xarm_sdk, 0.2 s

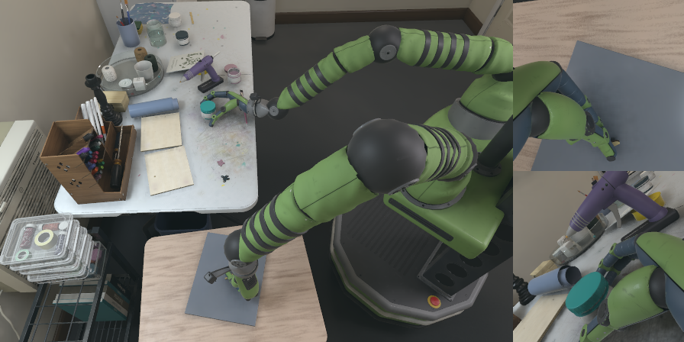R 773 374 755, 45 83 -33, 89 -45 10, 84, tips 15 -8 143, 23 90 143, 6 91 143. L 315 712 660, 57 -6 -82, 82 -8 57, 0, tips 17 -26 147, 16 -42 143, 7 -37 69. Camera 44 892 1569, 42 -44 -80, -73 -68 -1
right.set_servo_cartesian([772.5, 374.1, 754.5, 163.4, -70.1, 79.1])
right.set_gripper_position(602)
right.move_thumb(15.1, -8.5, 143.1)
right.move_index(23.2, 89.9, 143.4)
right.move_middle(6.1, 90.5, 143.4)
left.set_servo_cartesian([315.3, 712.1, 659.6, 145.3, -0.1, 84.2])
left.set_gripper_position(0)
left.move_thumb(16.6, -26.4, 146.6)
left.move_index(16.1, -41.9, 143.4)
left.move_middle(6.8, -37.2, 69.4)

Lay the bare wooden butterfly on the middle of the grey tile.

right.set_servo_cartesian([772.4, 374.2, 754.8, 163.2, -70.1, 79.2])
right.set_gripper_position(598)
right.move_thumb(15.1, -8.7, 143.0)
right.move_middle(6.1, 90.4, 143.3)
left.set_servo_cartesian([315.2, 712.1, 657.4, 145.3, -0.1, 84.2])
left.move_thumb(15.4, -32.4, 146.5)
left.move_index(16.7, -34.5, 139.8)
left.move_middle(7.3, -37.2, 67.0)
